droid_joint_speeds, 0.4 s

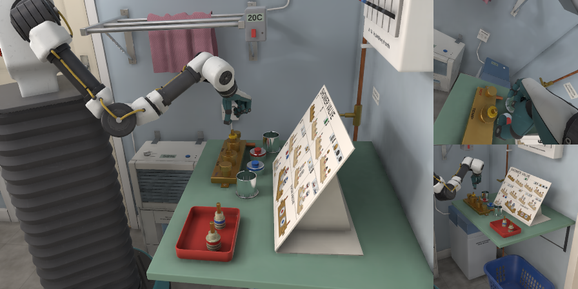R joints 22 21 96 41 -85 -29, 527 -287 127, 1 0 -100, 82 57 1, 26, tips 16 18 106, 16 75 107, 6 43 73, -10 41 63, -22 40 57. Torso joints 448. Base. Camera 10 -1321 592, 36 83 -43, 90 -42 -7

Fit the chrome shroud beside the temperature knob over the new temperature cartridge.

[0.61, -0.21, -1.04, -0.30, 0.34, -0.21, 0.73, 0.000, 0.000, 0.000, 0.000, 0.000, 0.000, 0.000, 0.000, 0.003, 0.000, -0.003, 0.006, 0.002, -0.003, 0.005, 0.000, 0.000, 0.000, 0.000]
